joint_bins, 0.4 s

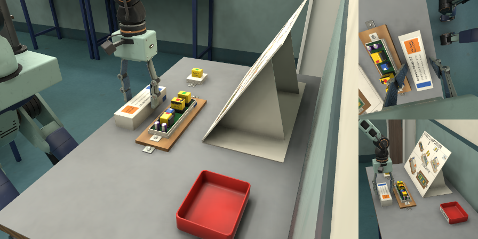R joints -30 22 -7 118 4 40 104, 416 166 847, 0 0 -100, -99 -10 0, 74. Torso joints 278. Camera 906 -416 1258, -45 71 -54, 86 52 -3

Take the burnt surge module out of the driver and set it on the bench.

128 123 126 106 126 155 128 136 128
